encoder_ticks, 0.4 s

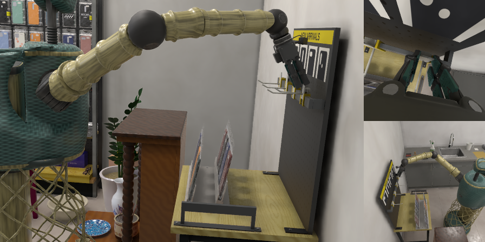R joints 137 49 46 74 -78 -70 -143, 910 -546 555, 45 -17 -88, -35 -94 0, 29. Torso joints 740. Base. Camera 96 -1779 717, 28 93 -23, 96 -28 5
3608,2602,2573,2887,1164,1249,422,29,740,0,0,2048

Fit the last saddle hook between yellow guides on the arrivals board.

3606,2613,2560,2914,1153,1271,439,20,740,0,0,2048
